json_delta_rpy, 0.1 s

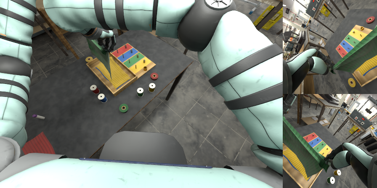R 493 172 281, 2 22 -98, 78 -61 -12, 0, tips 12 39 102, 19 42 106, 2 44 104. L 628 321 301, 2 21 -98, -79 60 12, 0, tips 11 -41 102, 19 -42 105, 1 -42 104. Base. Camera 142 7 582, 44 3 -90, 5 -100 -1

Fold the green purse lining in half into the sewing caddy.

{"right": {"position": {"x": 3.1, "y": -9.8, "z": 0.4}, "rotation": {"roll": -0.3, "pitch": -0.1, "yaw": 1.1}}, "left": {"position": {"x": -2.0, "y": -6.2, "z": 0.4}, "rotation": {"roll": -0.8, "pitch": 0.2, "yaw": 1.3}}}
